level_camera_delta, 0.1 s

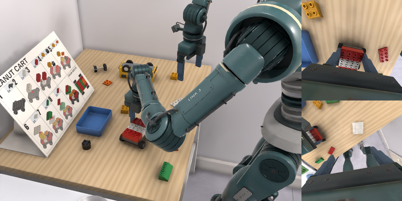R 144 626 1039, 0 100 0, 61 0 79, 110. L -29 789 938, -1 100 0, 88 0 -47, 62. Base. Camera 840, 0 59 81, 100 -1 0

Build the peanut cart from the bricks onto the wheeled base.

R499500500500500500500 L499515499500500500488 B500500500
